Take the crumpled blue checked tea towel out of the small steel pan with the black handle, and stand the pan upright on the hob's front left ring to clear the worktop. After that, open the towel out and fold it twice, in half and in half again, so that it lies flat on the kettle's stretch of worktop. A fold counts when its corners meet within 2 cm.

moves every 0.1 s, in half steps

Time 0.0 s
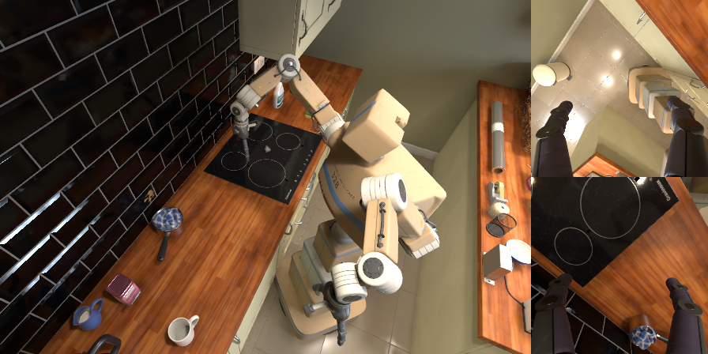C550 R482742494500600500533500406126t500426646i500574647e529654519 L550714303500600500466500594126t500575646i500426647e579639352

R504496500t500501500i500499500 L504498500
R501488496t500512500i500488500
R497476488
R492468485t500511499i500489499
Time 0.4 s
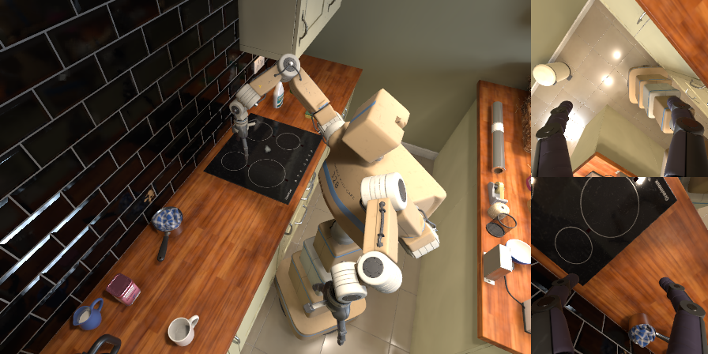C550 R481740492500600500533500406109t500437646i500563647e529653518 L550713303500600500466500594126t500575646i500426647e579639352

R492468485t500507499i500490499
R497476488t500506500i500489500 L504500498
Rt500506500i500488500
R504494500t500506500i500488500
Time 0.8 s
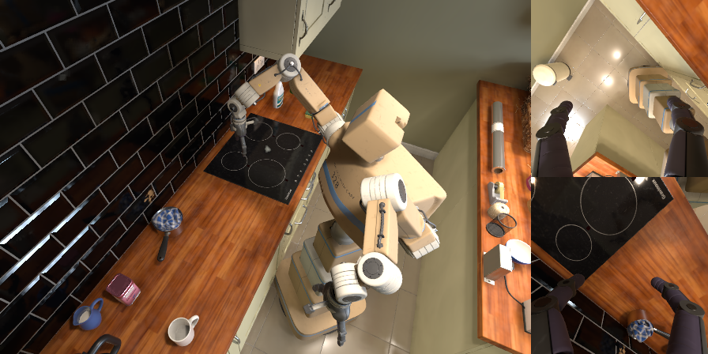C550 R480736491500600500533500406089t500444646i500550647e529651515 L550714303500600500466500594126t500575646i500426647e579639352

Rt500507500i500488500
Rt500507500i500488500
Rt500508500i500488500
Rt500508500i500488500
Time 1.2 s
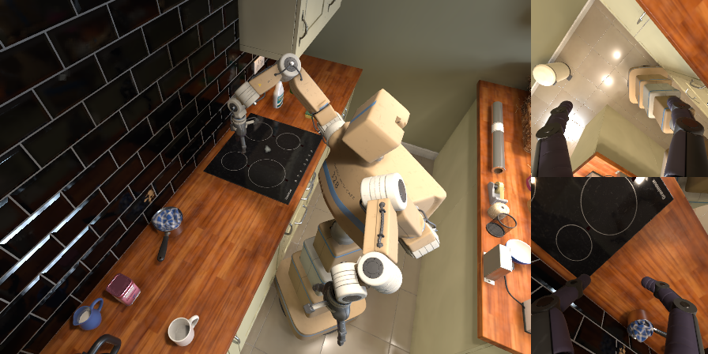C550 R480736491500600500533500406067t500453646i500537647e529651515 L550714303500600500466500594126t500575646i500426647e579639352

R506494499t500508500i500488500
Rt500508500i500488500
Rt500511500i500495500
Rt500512500i500495500
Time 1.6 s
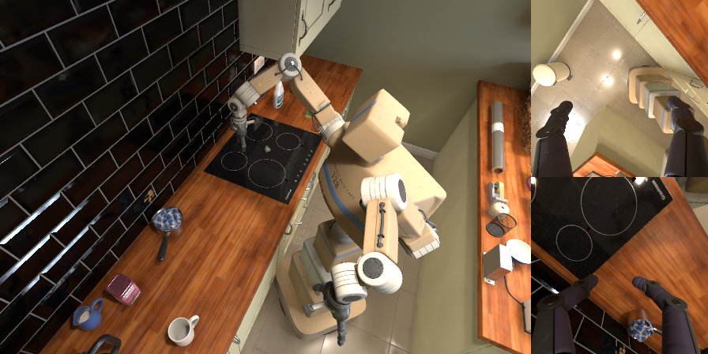C550 R480736491500600500533500406044t500464646i500525647e530651515 L550714303500600500466500594126t500575646i500426647e579639352

R504498498t500512500
Rt500501500
Rt500506498i500487496
R504496500t500503499i500496499
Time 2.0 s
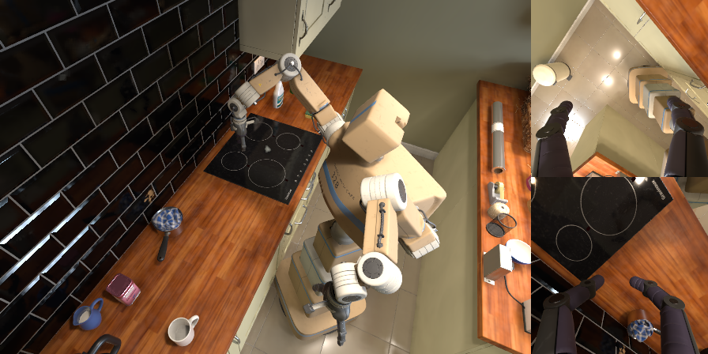C550 R480736491500600500533500406029t500472645i500519645e529651515 L550714303500600500466500594126t500575646i500426647e579639352

R502494504500498502500t500512497i500486495
R499488512499498504500t500502501i500506502
R496484521497496506500t500502500i500498500
R494480531495492509500t500497502i500509503
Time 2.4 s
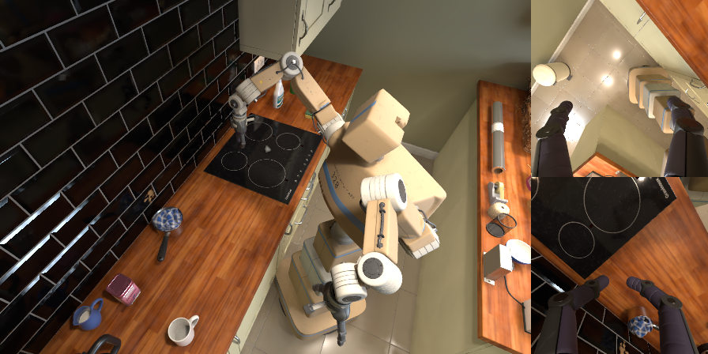C550 R479734494497600498536499407023t500478645i500517645e531651517 L550714303500600500466500594126t500575646i500426647e579639352

R493476539494490513500
R493474545492488515500t500499501
R494474549492486517500
R495474555492482519500
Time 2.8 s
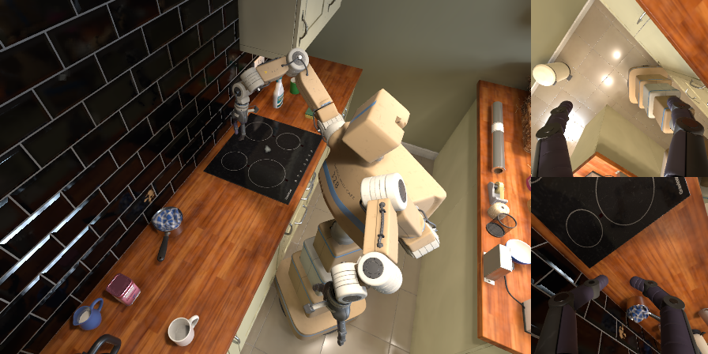C550 R477729504486599491545498411029t500476646i500522647e538652526 L550714303500600500466500594126t500575646i500426647e579639352

R495478557493480521500i500501500
R497484555491476523500
R498490551491472525500
R499500544491470525500
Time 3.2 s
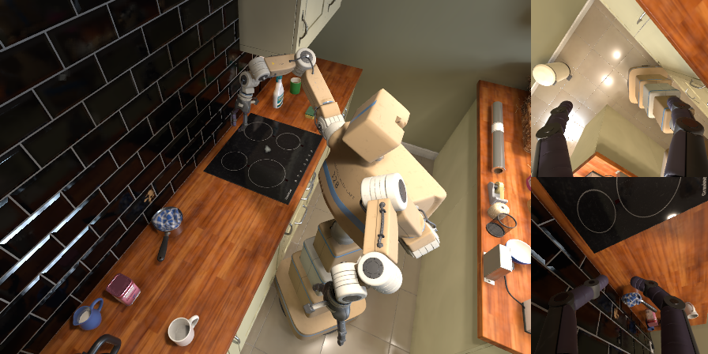C550 R475727515473594481560501420030t500476646i500523647e548658539 L550714303500600500466500594126t500575646i500426647e579639352

R497512539493468527500e536554550
R491526527494466529500
R487538512498464531500
R481550496502462530500e506584533
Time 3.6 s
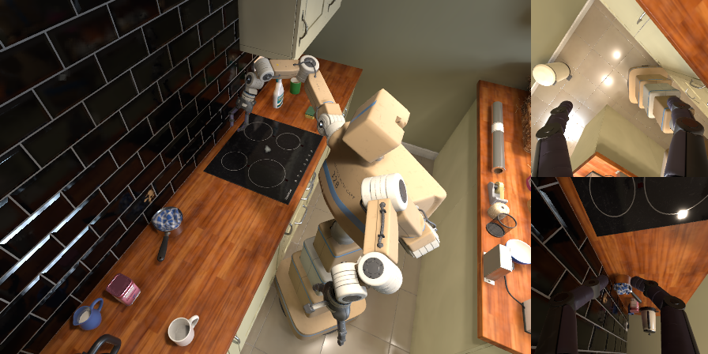C550 R472733520460586468577513438030t500476646i500523647e555672549 L550714303500600500466500594126t500575646i500426647e579639351

R475558477504458532500e491590523
R468558454508456531500e477590513
R461552430512452535500e462586501
R456542409515448536500
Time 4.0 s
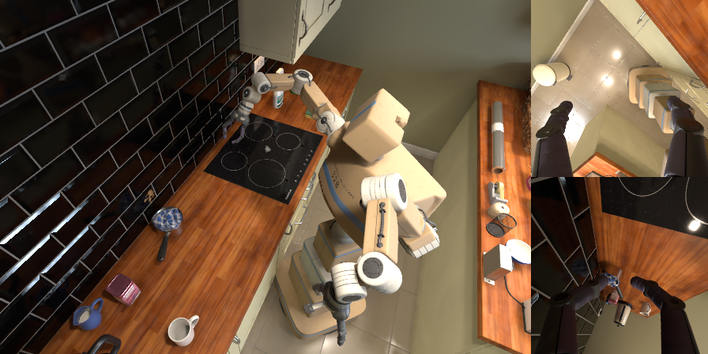C550 R464745508453578458588535468030t500476646i500523647e551690552 L550714303500600500466500594126t500575646i500426647e578639351

R454528387519444540500e439566475 Le500500500
R455512377523442541500e435550466
R453494365530440547500e422532453
R459480366534442548500e423512447
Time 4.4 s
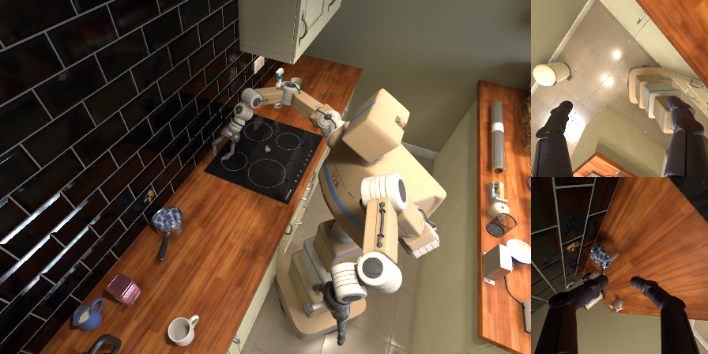C550 R453748482450572452577562513030t500476646i500523647e537701545 L550714303500600500466500594126t500575646i500426647e579639351

R463466367539442552500e426496443
R468456373543444553500e430484438
R472450387545450555500e436470435
R475444398549454554500e446456436 Le498500498
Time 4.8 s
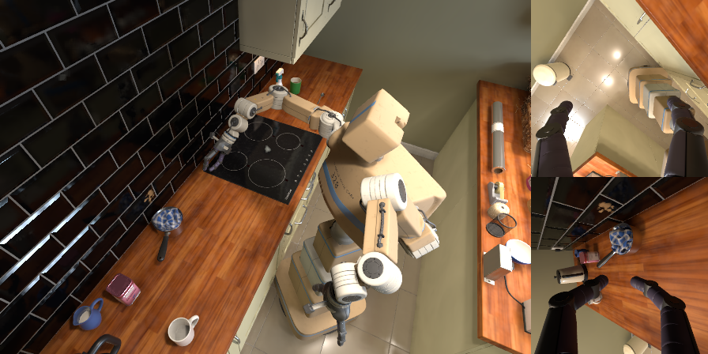C550 R445739457443567453537572559030t500476646i500523647e523698533 L550714303500600500466500594126t500575646i500426647e579639352

R477440414551458554500e456446439
R479434428551464554500e467440444
R483434444549470552500e475438447
R485434458548474548500e484440452
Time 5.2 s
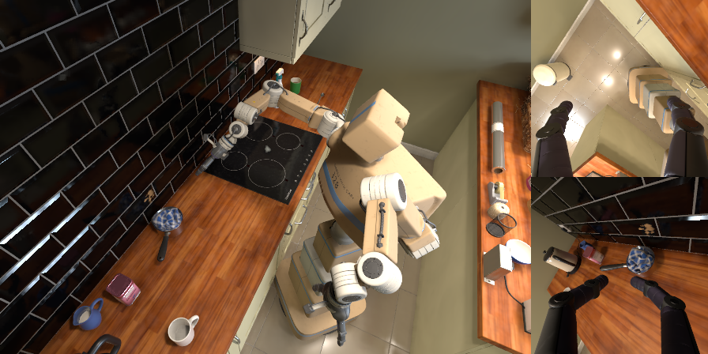C550 R440726443430559460494550586030t500476646i500523647e515685521 L550714303500600500466500594126t500575646i500426647e579639352

R486434467546480545500e490442455
R487434475541484541500e495444458
R488438483537488538500e500450466
R491446491532492532500e503458471
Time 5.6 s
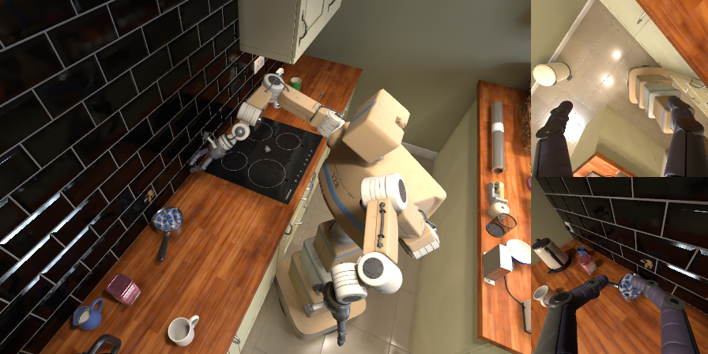C550 R436713439418548468473518595030t500476646i500523647e514673513 L550714303500600500466500594126t500575646i500426647e579639352

R493454495527494527500e503466475
R498462496521496520500e504472479
R500472498514498514500e502482484
R502482498507498507500
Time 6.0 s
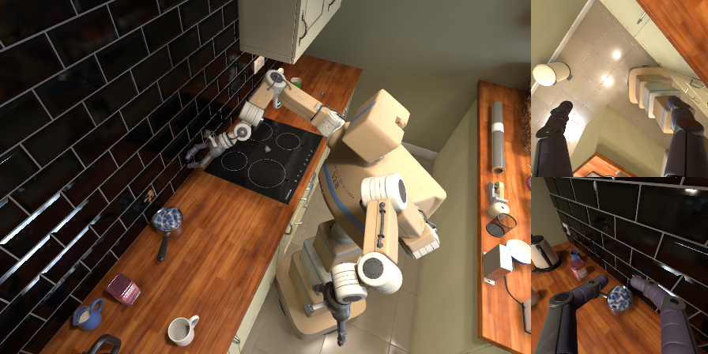C550 R435707439413541472469501595030t500476646i500523647e516667510 L550714303500600500466500594126t500575646i500426647e579639352

hold
R502496500
hold
hold
hold
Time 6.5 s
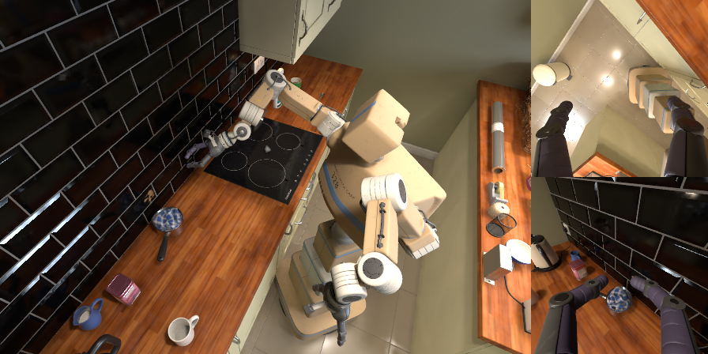C550 R434706439413541471469501595030t500476646i500523647e516667510 L550714303500600500466500594126t500575646i500426647e579639352

R504504500e495512495 L504504500e491512495
R504512500e492528497 L504514500e485526496
R504524500e492544499 L504526500e483540496
R504534500e492554499 L502534500e483552496
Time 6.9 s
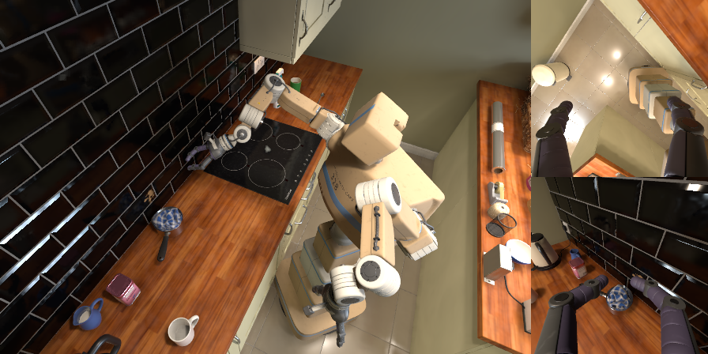C550 R435711439413541471469501595030t500476646i500523647e515672510 L550718303500600500466500594126t500575646i500426647e577644352

R502542502e492560499 L502544500e481558496
R502550500e490566499 L504552500e480562498
R504550500e492564499 L506552499e484560498
R504546500e494560497 L504548500e489554495
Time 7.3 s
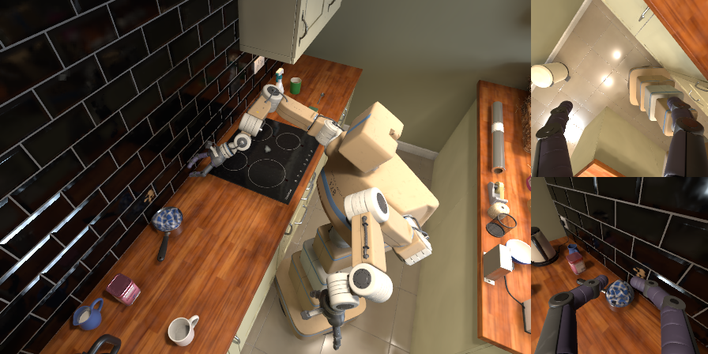C550 R434721439413541472469501595030t500476646i500523647e514684511 L550729303500600500466500594126t500575646i500426647e573656353

R504538500e494554497 L504542500e495548495
R504538500e494552497 L504538500e497544494
R504540500e494552497 L504540500e498544496
R504538500e496550497 L504540500e497542494
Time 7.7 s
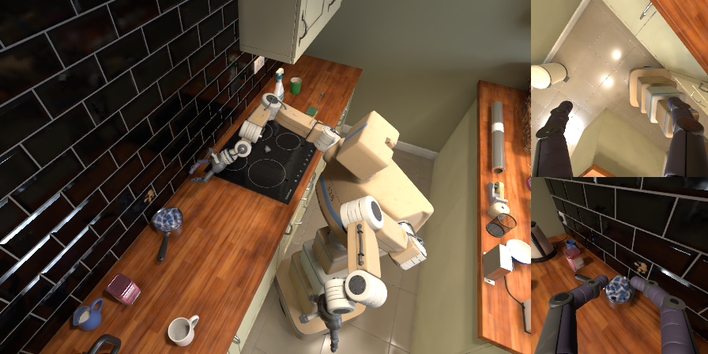C550 R434730439413541471469501595030t500476646i500523647e513695511 L550738303500600500466500594126t500575646i500426647e572665353

R504538500e495550495 L504540500e499544494
R504542500e493554495 L504542500e498546496
R504542500e493554495 L504542500e498546496
R502540500e494554497 L502542500e498546496
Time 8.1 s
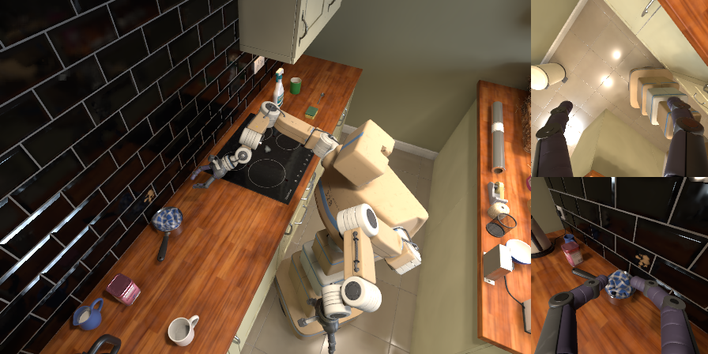C550 R435739439413541471469501595030t500476646i500523647e512706512 L550747303500600500466500594126t500575646i500426647e572675353

R502540500e493552495 L502542500e497544494
R504540500e493552495 L504542500e496546497
R504538500e493550495 L504540500e498544496
R504538500e494552497 L504542501e498544496
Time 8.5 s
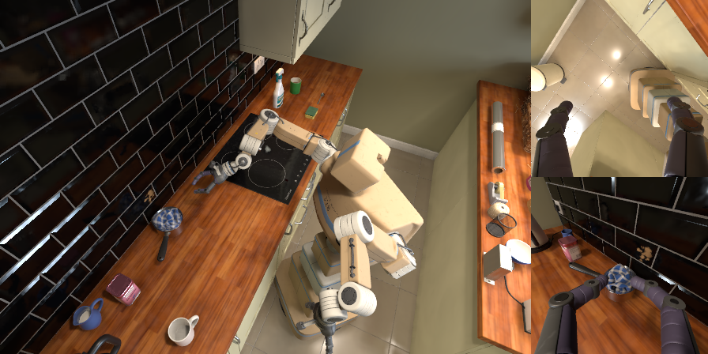C550 R434748439413541472469501595030t500476646i500523647e512717512 L550756303500600500466500594126t500575646i500426647e572684353

R504540500e493554495 L504542501e498544496
R504542500e493556495 L504542500e496546497
R504540500e493554495 L504540500e495544495
R504536500e493554495 L502540500e497544494
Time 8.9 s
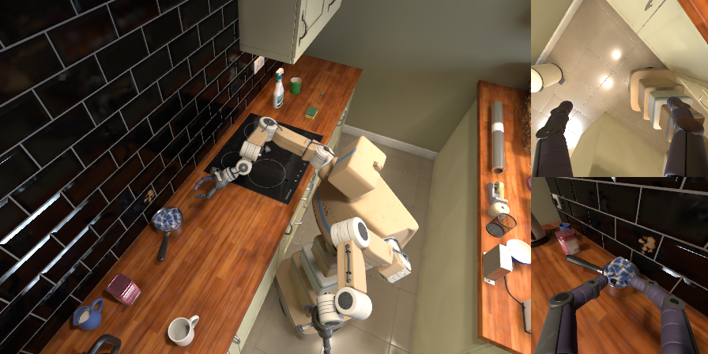C550 R435758439413541471469501595030t500476646i500523647e511728512 L550765303500600500466500594126t500575646i500426647e571693353

R502526500e493550493 L502530500e503538494
R502518500e493540493 L504520500e503528494
R504506500e493522493
Re496512497
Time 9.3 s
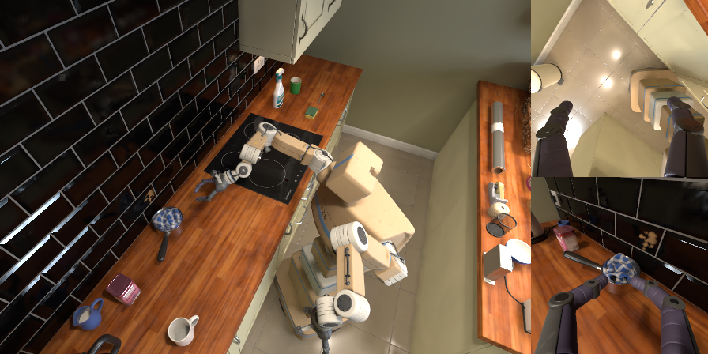C550 R434761439413541471469501595030t500476646i500523647e510736512 L550768303500600500466500594126t500575646i500426647e572699353

hold
hold
hold
R485510496502502498500
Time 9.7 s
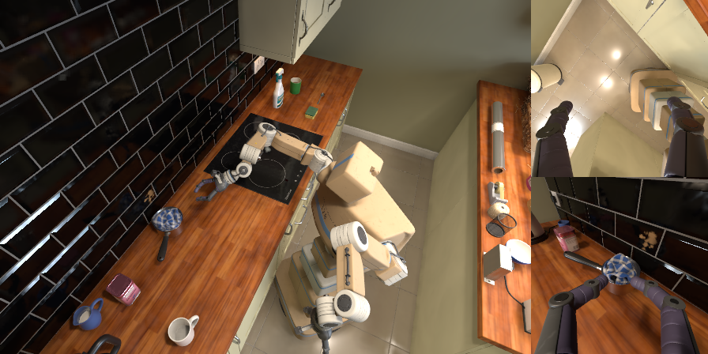C550 R434761439413541472469501595030t500476646i500523647e510736512 L550768303500600500466500594126t500575646i500426647e572698353

R465522490503502496500
R446532487503500492500
R434540486503500490500
R426546485504502487500
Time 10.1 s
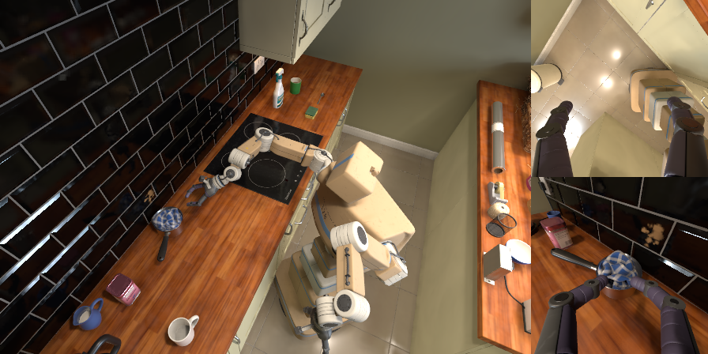C550 R422770436416548474470500595030t500476646i500523647e507739505 L550769303500600500466500594126t500575646i500426647e572698353

R428544485505502489500
R430544485505502489500
R436542486503502490500
R452538488501500494500
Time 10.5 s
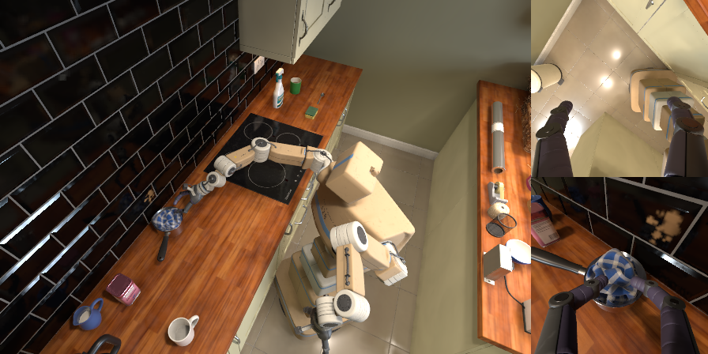C550 R407779433420556476471500596030t500476646i500523647e503741490 L550769303500600500466500594126t500575646i500426647e572698353

R467532490502500498500e499508442
R477532493e500506450
R481528492e500512454
R483532494e501522456
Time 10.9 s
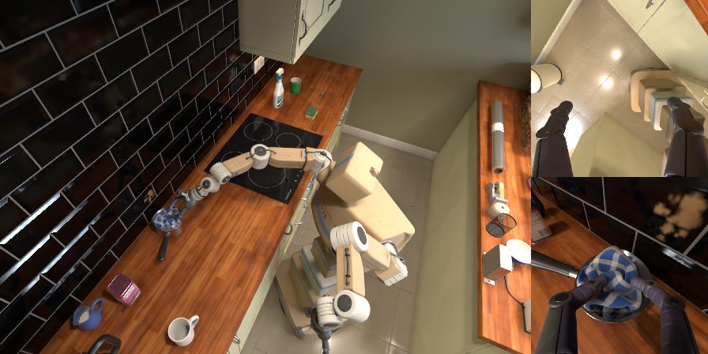C550 R401787432421556476471500596030t500476646i500523647e503743481 L550768303500600500466500594126t500575646i500426647e572699353

R487526494e501520458
R494516497
hold
R506498501
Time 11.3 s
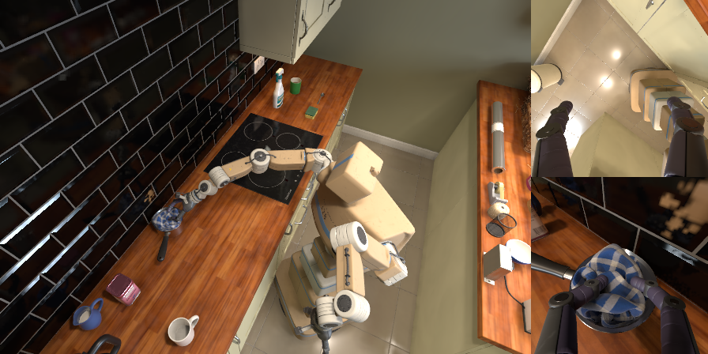C550 R399790431421556476471500596030t500476646i500523647e503745476 L550769303500600500466500594126t500575646i500426647e572698353

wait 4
R506498501
hold
hold
hold
Rt500505500i500495500
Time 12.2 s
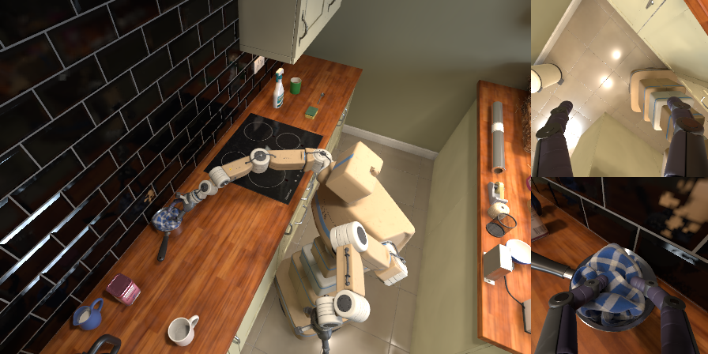C550 R399790431421556476471500596030t500476646i500523647e503745477 L550769303500600500466500594126t500575646i500426647e572698353

hold
Rt500505500i500495500
Rt500505500i500495500
Rt500505500i500495500
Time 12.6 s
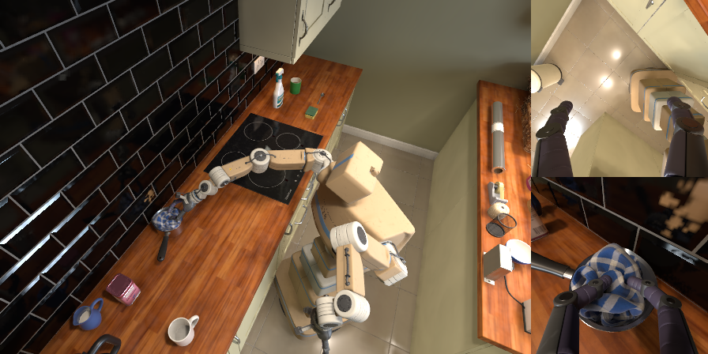C550 R399790431421556476471500596019t500482646i500518647e503745477 L550769303500600500466500594126t500575646i500426647e572698353

Rt500505500i500495500
Rt500505500i500495500
Rt500505500i500495500
Rt500505500i500495500
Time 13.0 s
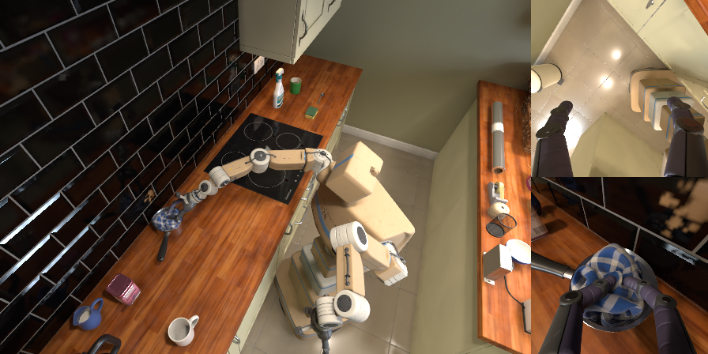C550 R399790431421556476471500596007t500488646i500513647e503745477 L550769303500600500466500594126t500575646i500426647e572698353

Rt500505500i500494500
Rt500505500i500494500
Rt500505500i500494500
Rt500506499i500493499
Rt500507499i500491499
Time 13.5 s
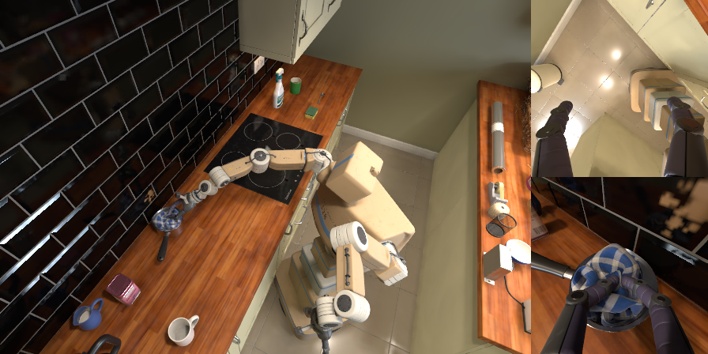C550 R399790431421556476471500596000t500493648i500509649e503745477 L550769303500600500466500594126t500575646i500426647e572698353

Rt500508496i500487494
Rt500519490i500473485
Rt500528483i500461473
Rt500530482i500459471
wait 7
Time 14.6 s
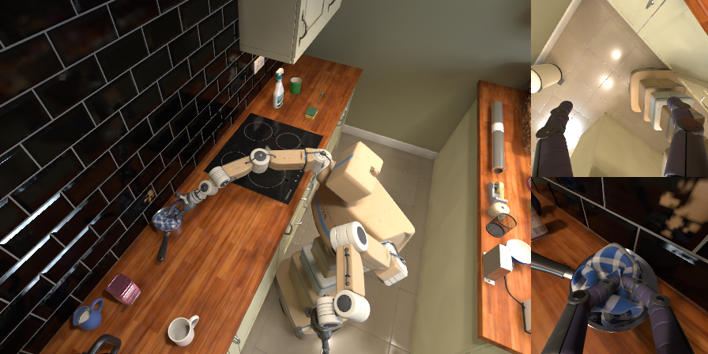C550 R399790431421556476471500596000t500495647i500509648e503745477 L550769303500600500466500594126t500575646i500426647e572698353

hold
hold
R508474503499500504500
R510448503497500506500
R510432503495500509500
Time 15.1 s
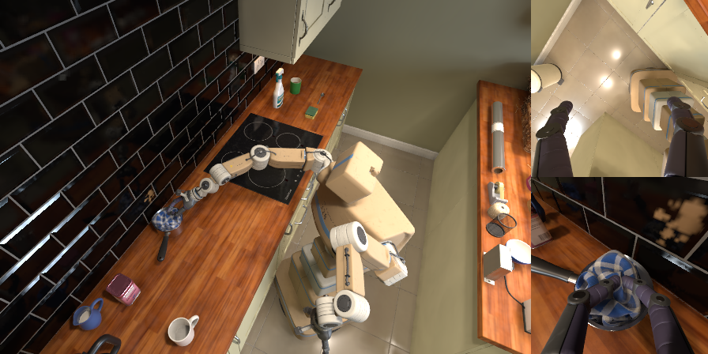C550 R400783431419553476471500596000t500495647i500509648e503743480 L550769303500600500466500594126t500575646i500426647e572698353

R510426501495500509500
R510424503495502509500t500527483
R510422501495502509500
R510422501495500511500
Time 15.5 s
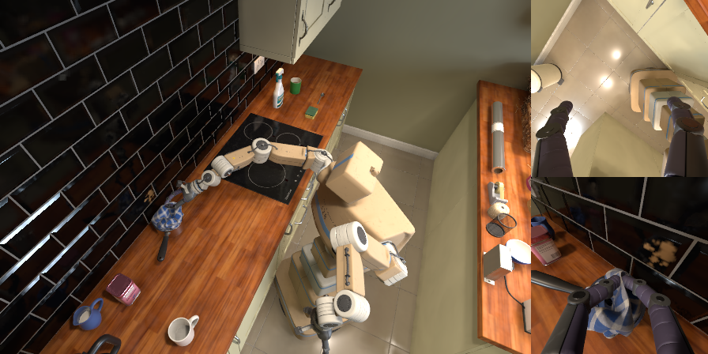C550 R401768431415547475472502596000t500495647i500509648e504736484 L550769303500600500466500594126t500575646i500426647e572698353

R512424501495500511500
R514424500495500509500
R514420500495500509500
R518410500495498511500
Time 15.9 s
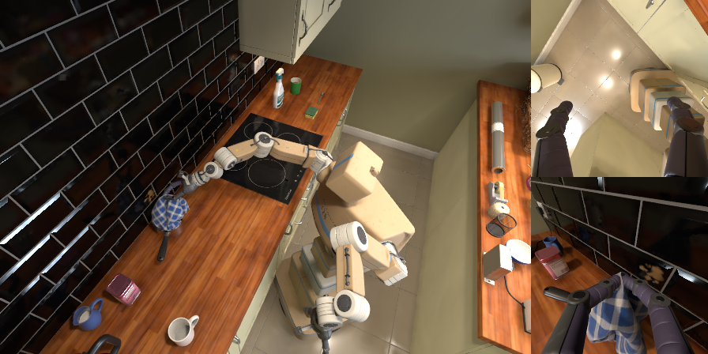C550 R403752431413540473472503596000t500495647i500509648e506730487 L550769303500600500466500594126t500575646i500426647e572698353

R522400499494498513500
R526392501494496515500
R528392501494496515500
R528388499494496515500
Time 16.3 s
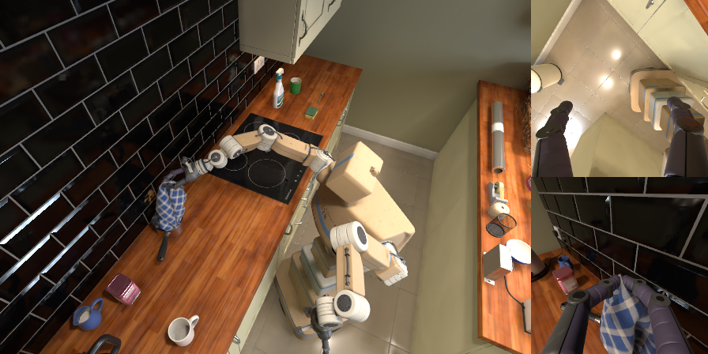C550 R408730431410530469469504595000t500495647i500509648e509722491 L550769303500600500466500594126t500575646i500426647e572698353

R530388498494496515500
R534392496494496515500
R539394491494496515500
R546398482496494513500
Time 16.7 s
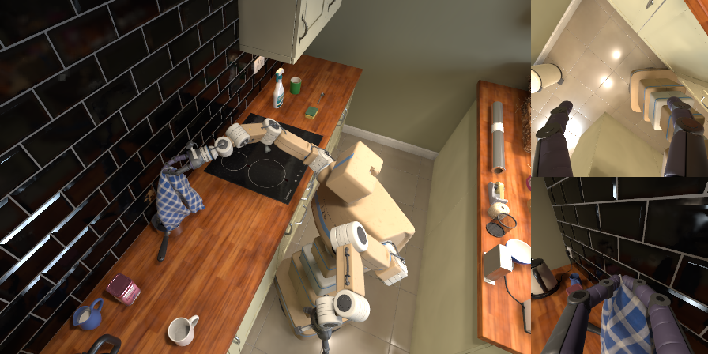C550 R414708430408519465466505594000t500495647i500509648e513715493 L550769303500600500466500594126t500575646i500426647e572698353

R555406473495492511500
R564418462497488508500
R571428453499484506500
R576438448500484504500
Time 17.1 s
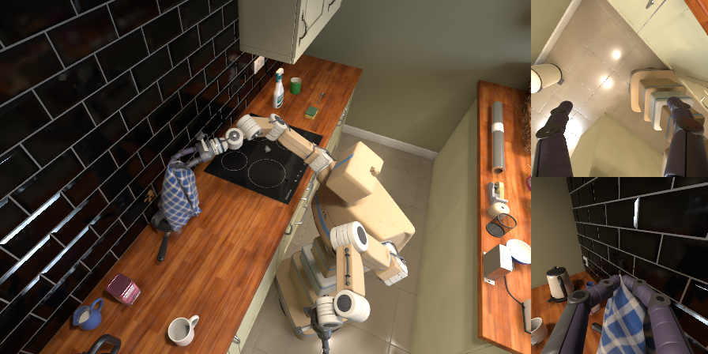C550 R427692421411513457457504590000t500495647i500509648e518708492 L550769303500600500466500594126t500575646i500426647e572698353

R580444444500484504500
R583448441500484504500
R580450444500484504500
R581448442499484504500
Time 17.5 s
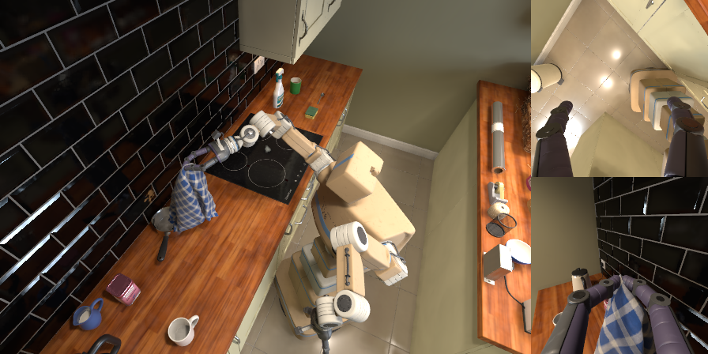C550 R444681409416511447447503585000t500495646i500509648e522702489 L550769303500600500466500594126t500575646i500426647e572698353

R579450442498484502500
R583450439500484502500
R581450442500484504500
R572454449500486504500
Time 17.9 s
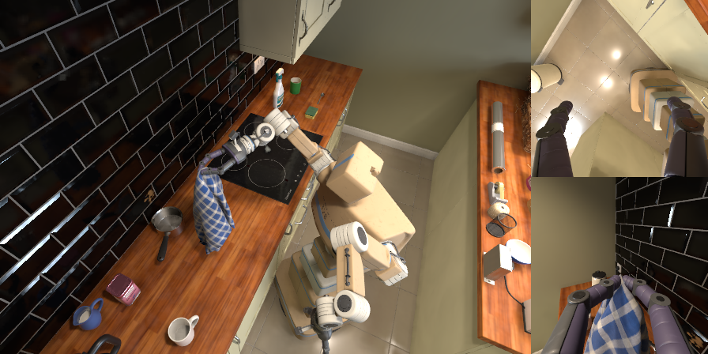C550 R460671396422509438438501578000t500495646i500509648e528696482 L550769303500600500466500594126t500575646i500426647e572698353

R559462458500488502500
R545472470500490502500
R528482484
R513490494498498502500
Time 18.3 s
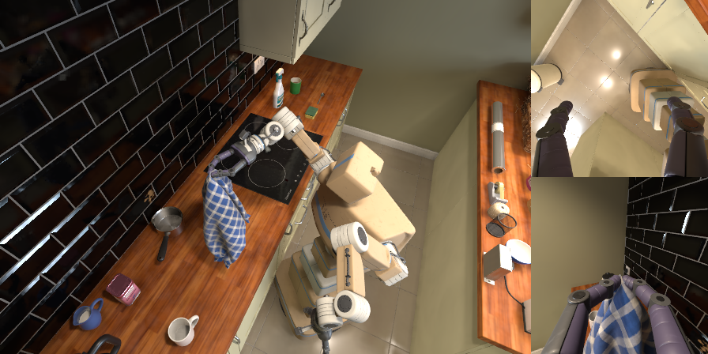C550 R468666390426509434434501575000t500495646i500509648e533693478 L550769303500600500466500594126t500575646i500426647e572698353

R506496499
hold
hold
hold
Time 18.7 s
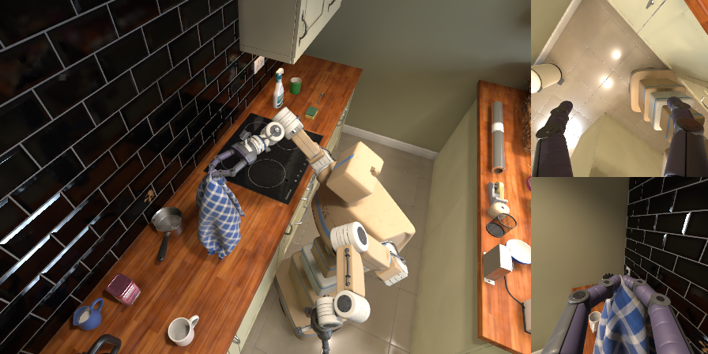C550 R468666390426508434433501575000t500495646i500509648e533693478 L550769303500600500466500594126t500575646i500426647e572698353

hold
R500498504
hold
hold
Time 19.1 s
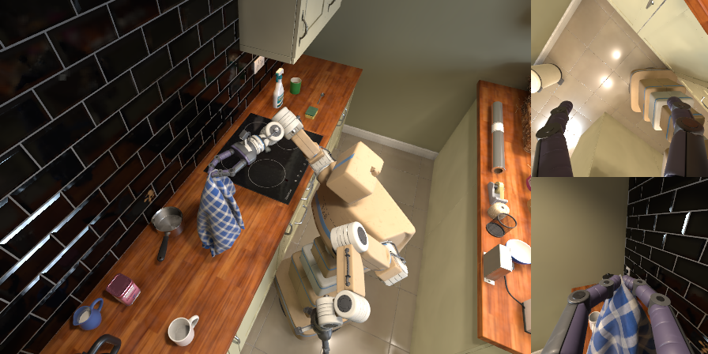C550 R468667390426508434433501575000t500495646i500509648e533693478 L550769303500600500466500594126t500575646i500426647e572698353

hold
hold
hold
hold
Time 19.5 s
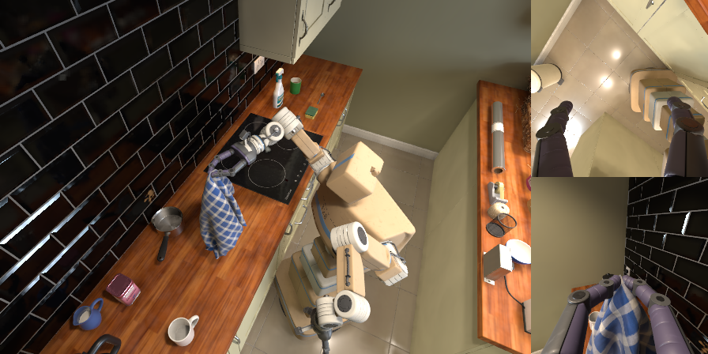C550 R468667390426508434433501575000t500495646i500509648e533693478 L550769303500600500466500594126t500575646i500426647e572698353

hold
hold
hold
hold
